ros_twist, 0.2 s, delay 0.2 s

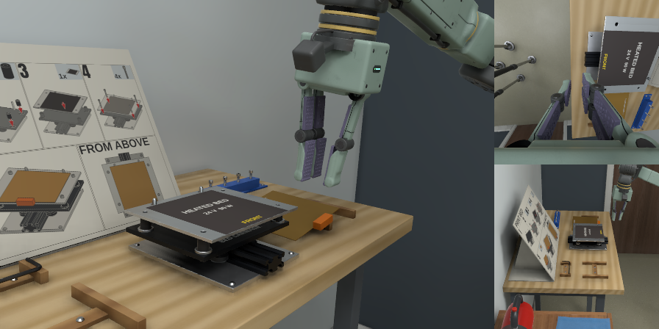R 396 501 140, 8 7 -99, 77 62 11, 19. Base. Camera -119 719 259, 95 -24 -21, -23 -97 5

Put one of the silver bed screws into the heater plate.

twist: {linear: {x: 0.001, y: -0.003, z: 0.000}, angular: {x: -0.03, y: 0.03, z: 0.00}}
gripper: {position: 0.019}
cmd_vel: {linear: {x: 0.000, y: 0.000}, angular: {z: 0.00}}
